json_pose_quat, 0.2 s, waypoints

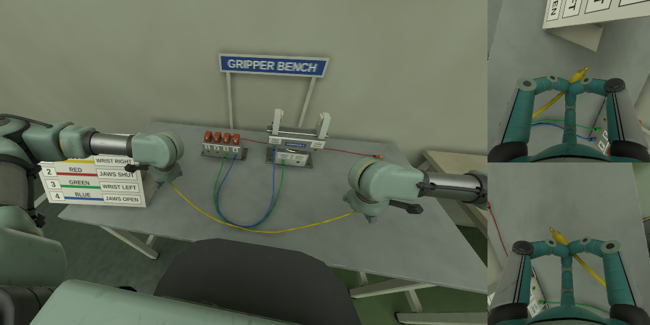R 412 -329 143, 24 -42 -87, -54 69 -48, 2, tips 0 -9 130, 9 2 134, -9 1 134. L 427 358 143, 22 43 -87, 52 71 48, 2, tips 0 9 129, 9 -2 133, -9 -2 134. Base. Camera 105 12 623, 68 10 -73, 15 -99 0
{"right": {"position": [0.412, -0.329, 0.143], "rotation": [0.048, -0.308, 0.918, -0.246], "gripper": 0.002, "thumb": [0.000, -0.009, 0.130], "index": [0.009, 0.002, 0.134], "middle": [-0.009, 0.001, 0.134]}, "left": {"position": [0.427, 0.358, 0.143], "rotation": [0.042, 0.291, 0.923, 0.246], "gripper": 0.002, "thumb": [0.000, 0.009, 0.129], "index": [0.009, -0.002, 0.133], "middle": [-0.009, -0.002, 0.134]}, "base": [0.000, 0.000, 0.000]}

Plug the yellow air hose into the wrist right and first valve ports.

{"right": {"position": [0.447, -0.289, 0.166], "rotation": [0.064, -0.405, 0.886, -0.216], "gripper": 0.000, "thumb": [0.000, -0.005, 0.127], "index": [-0.006, -0.003, 0.123], "middle": [0.007, -0.004, 0.123]}, "left": {"position": [0.460, 0.343, 0.166], "rotation": [0.061, 0.393, 0.891, 0.217], "gripper": 0.000, "thumb": [0.000, 0.006, 0.128], "index": [-0.004, 0.003, 0.124], "middle": [0.004, 0.003, 0.124]}}
